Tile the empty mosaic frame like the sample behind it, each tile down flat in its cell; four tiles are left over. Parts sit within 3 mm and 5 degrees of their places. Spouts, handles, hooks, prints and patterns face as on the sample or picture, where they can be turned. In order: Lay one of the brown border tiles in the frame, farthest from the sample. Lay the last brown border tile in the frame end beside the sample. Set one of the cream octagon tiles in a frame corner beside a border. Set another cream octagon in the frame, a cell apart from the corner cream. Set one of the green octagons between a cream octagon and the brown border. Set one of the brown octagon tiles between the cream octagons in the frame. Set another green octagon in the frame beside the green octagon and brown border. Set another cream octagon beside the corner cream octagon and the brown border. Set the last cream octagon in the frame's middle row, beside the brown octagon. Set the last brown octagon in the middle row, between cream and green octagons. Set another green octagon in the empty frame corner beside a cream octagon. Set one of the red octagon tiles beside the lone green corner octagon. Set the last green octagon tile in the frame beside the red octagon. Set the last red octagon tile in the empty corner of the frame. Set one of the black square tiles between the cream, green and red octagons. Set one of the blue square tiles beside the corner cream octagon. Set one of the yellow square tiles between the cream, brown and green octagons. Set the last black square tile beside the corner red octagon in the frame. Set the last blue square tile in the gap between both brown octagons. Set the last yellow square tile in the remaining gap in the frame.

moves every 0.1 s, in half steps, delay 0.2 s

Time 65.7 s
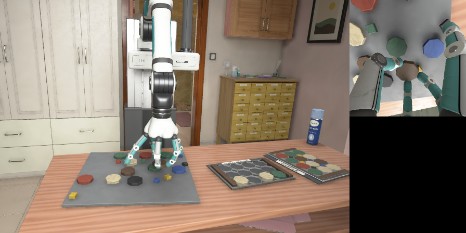C515 R495587442499600500550501413042t500471646i596469641m517523647r482524646l401468640e485436494

R602498499498506499500
R602498499501506498500
R602498499501506498500
R600498498498506499500
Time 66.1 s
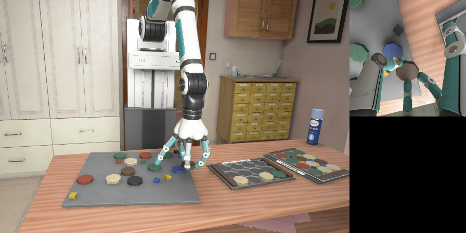C515 R519587442499600500545500411042t500471646i596469641m517523647r482524646l403469641e498439495

R600498498498506499500
R603498498499506497500
R602502499501506498500
R598506499500506500500
